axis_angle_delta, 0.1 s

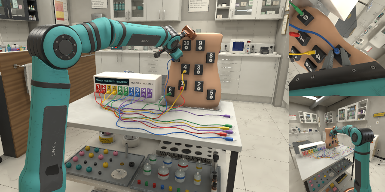R 677 -553 281, 80 -32 -51, 60 56 58, 24. Camera -531 -265 411, 96 -10 -27, -10 -100 0

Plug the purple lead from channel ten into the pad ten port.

position: -0.6 0.3 0.5
